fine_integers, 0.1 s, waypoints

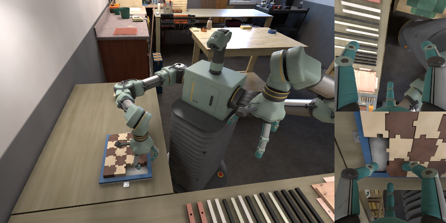R 528 -13 52, 0 0 -100, -94 -35 0, 62, tips 0 -39 147, 33 19 146, -34 20 147. L 317 312 291, 0 0 -100, 0 -100 0, 142, tips 0 82 147, 71 -41 147, -71 -41 147. Base. Camera 802 347 703, -58 -49 -64, -66 75 3
52824,-1315,5236,25793,-17915,53,6179,0,-3921,14701,3329,1891,14574,-3388,1970,14696,31712,31166,29064,31413,10,-23,14210,0,8200,14657,7107,-4109,14652,-7107,-4107,14653,0,0,0

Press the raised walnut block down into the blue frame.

52761,-1361,4128,25784,-17840,67,6259,0,-4026,14699,3421,1938,14644,-3448,1887,14686,31762,31179,29040,31420,14,-15,14210,0,8202,14656,7107,-4109,14652,-7107,-4107,14653,-39,-46,-3
